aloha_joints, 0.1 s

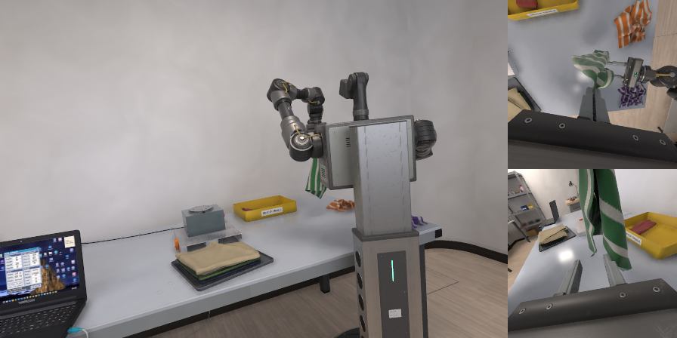R joints 73 31 -98 101 -11 22 63, 476 44 213, -14 96 -26, 99 14 0, 40. L joints 140 12 -115 101 -68 46 -4, 471 107 446, 0 0 -100, 0 -100 0, 2. Torso joints 761. Base. Camera -1228 448 545, 99 2 -12, 1 -99 -11
[2.446, 0.218, -2.000, 1.764, -1.195, 0.796, -0.062, 0.02, 1.267, 0.542, -1.704, 1.757, -0.196, 0.385, 1.106, 0.36, 0.761, 0.000, 0.000, 0.000]

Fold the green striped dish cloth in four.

[2.446, 0.218, -2.001, 1.764, -1.196, 0.795, -0.061, 0.00, 1.268, 0.526, -1.704, 1.746, -0.199, 0.390, 1.106, 0.36, 0.761, 0.000, 0.000, 0.000]
